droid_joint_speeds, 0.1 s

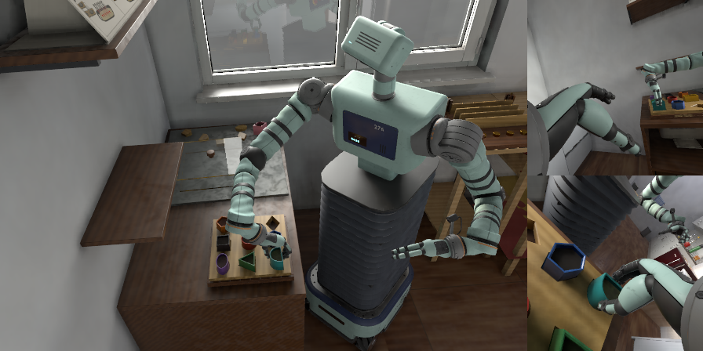R joints 63 27 -45 67 129 -115 -53, 493 -67 70, 0 0 -100, -70 71 0, 33, tips 14 16 105, 21 60 106, 6 61 106. L joints -25 19 24 135 117 -67 -8, 309 249 163, 27 -74 -62, -84 14 -53, 81, tips 13 10 103, 18 -89 104, 3 -90 105. Torso joints 204. Base. Camera 1035 449 1005, -55 -55 -63, -68 74 -6

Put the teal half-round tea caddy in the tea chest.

[-0.02, -0.03, 0.00, -0.06, -0.05, 0.02, -0.07, 0.78, 0.000, 0.000, 0.000, 0.000, 0.000, 0.000, 0.000, 0.000, 0.000, 0.00, 0.00, 0.00, 0.00, 0.00, 0.00, 0.00, 0.00, 0.000, 0.000, 0.000, 0.000, 0.000, 0.000, 0.000, 0.000, 0.000, 0.000, 0.000, 0.000, 0.00]
